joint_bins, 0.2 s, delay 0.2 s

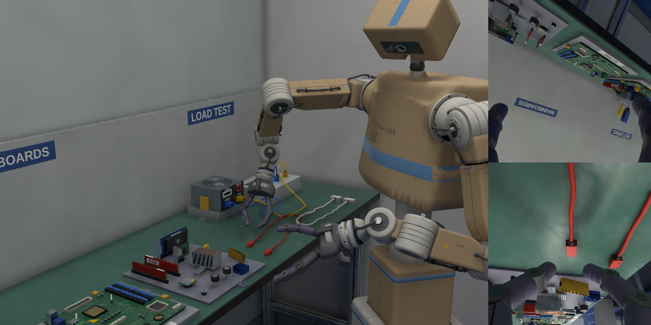R joints 95 -1 137 102 73 -19 25, 398 -291 66, 33 43 -84, -80 61 0, 27, tips 0 -22 146, 0 22 147. L joints -8 16 10 127 -48 -33 -26, 441 216 188, 83 -43 -35, 27 87 -42, 126, tips 0 75 146, 0 -74 147. Torso joints 574. Base. Camera 725 1308 689, -18 -95 -25, -98 19 -2

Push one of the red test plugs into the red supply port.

116 124 130 111 122 123 140 55 128 128 128 128 128 128 127 127 128 127 129 129 126 255 128 128 128 128 128 128 130 128 128 128
